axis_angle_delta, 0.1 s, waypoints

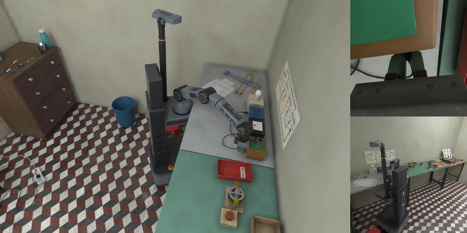R 306 -568 48, 6 -2 -100, -46 -89 -1, 13. Base. Camera -315 -1352 1195, 17 71 -69, 97 -22 1

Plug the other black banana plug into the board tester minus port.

position: 0.3 -0.2 -0.1; rotation: -0.08 -0.01 1.00 0.9; gripper: 0.0
base: 0.1 0.0 0.0
